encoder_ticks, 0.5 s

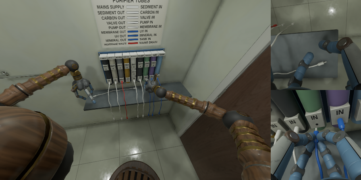R joints 31 69 -99 101 6 -43 -137, 844 96 992, 79 48 -38, -4 -58 -81, 8, tips 0 -14 179, 16 1 179, 0 14 179, -13 1 179. L joints 87 82 -89 104 91 -98 -9, 517 569 989, -13 -12 -98, -89 46 6, 25, tips 0 22 179, 146 0 158, -1 -22 179, -146 0 158. Torso joints 338. Base. Head 15 44. Camera 116 24 1586, 69 19 -70, 26 -97 0
2404,2836,920,3197,2118,1557,495,8,0,-14,179,16,1,179,0,14,179,-13,1,179,3041,2982,1035,3236,3087,934,1941,25,0,22,179,146,0,158,-1,-22,179,-146,0,158,338,0,0,2048,2219,2548

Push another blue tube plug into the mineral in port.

2404,2836,920,3197,2119,1557,494,0,0,6,166,-12,0,160,0,-16,158,15,0,159,3085,2978,1039,3286,3028,978,2466,25,0,22,179,146,0,158,-1,-22,178,-146,0,158,338,0,0,2048,2218,2548
